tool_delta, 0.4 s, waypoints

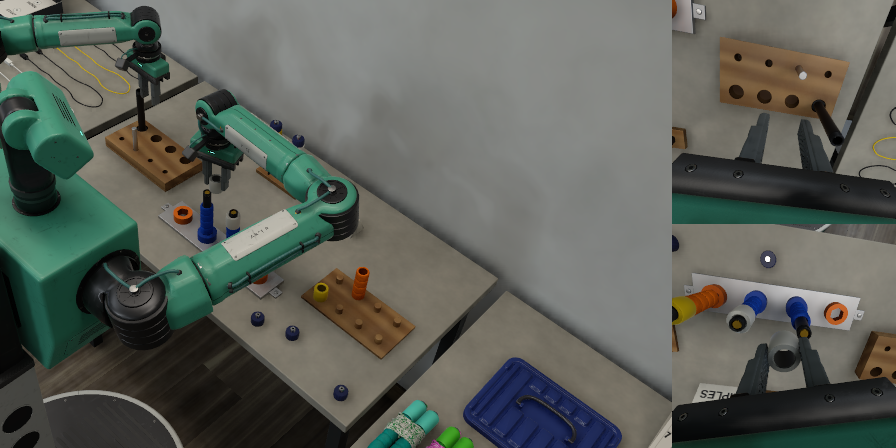R -131 1263 1360, 0 100 -1, -92 0 39, 33. L -335 1275 1675, 0 100 -1, -75 1 66, 33. Base. Camera 1477, 8 71 70, 99 -12 0

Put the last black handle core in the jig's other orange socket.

R496529504500500498494 L474582515499500500500 B500500500
